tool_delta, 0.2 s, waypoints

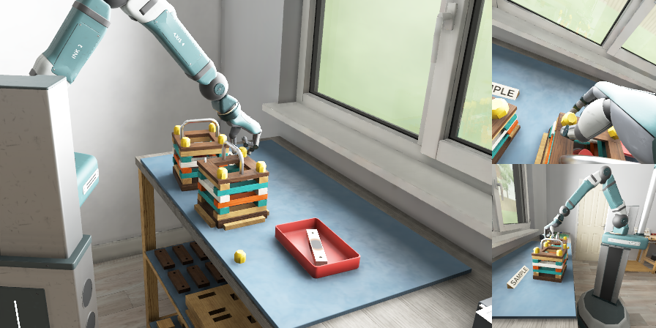R 7 539 1406, -14 96 23, 98 11 14, 16, tips 14 25 125, 15 66 126, 7 44 73. Base. Camera 714, 1 38 92, 100 -3 0

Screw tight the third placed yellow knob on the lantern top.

R501501501506468457507t501496499i500507499m500500500 B500500500
